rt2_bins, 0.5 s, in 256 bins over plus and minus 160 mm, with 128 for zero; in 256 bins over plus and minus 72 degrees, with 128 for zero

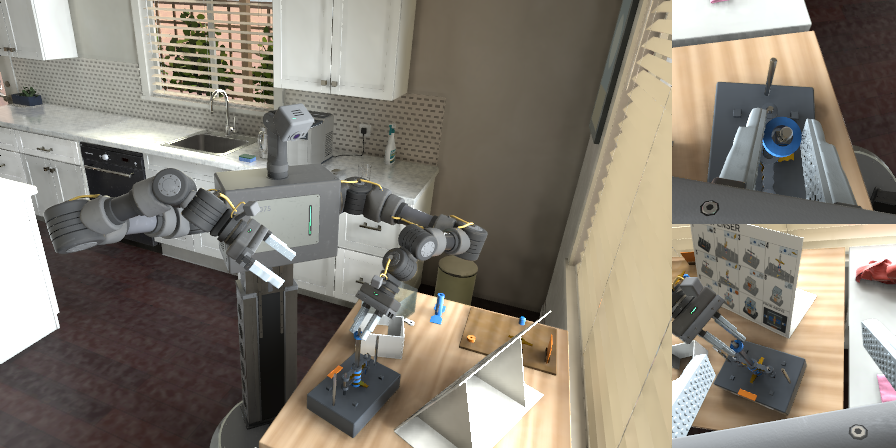R 506 -120 490, 41 71 -58, 86 -50 0, 110. L 474 96 235, 23 -64 -73, -94 -34 0, 27. Base. Camera 1372 -379 1016, -83 36 -42, 38 92 4

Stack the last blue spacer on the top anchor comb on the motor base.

0 128 128 128 128 128 128 0 128 128 67 128 128 128 206 128 128 128
